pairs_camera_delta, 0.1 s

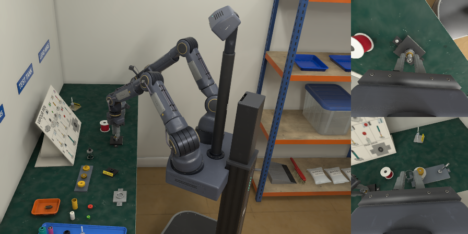R -319 -153 2141, -78 51 37, 9 -50 86, 24. L -337 94 1997, -5 86 50, 67 40 -63, 25. Base. Camera 1159, 5 -86 -50

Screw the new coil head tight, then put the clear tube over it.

R: position x=+0 y=+0 z=+0 grip=-6 | L: position x=+0 y=+0 z=+0 rotation rx=+1.4 ry=-24.4 rz=-13.7 | base forward=+0 left=+0 turn_left=+0.0
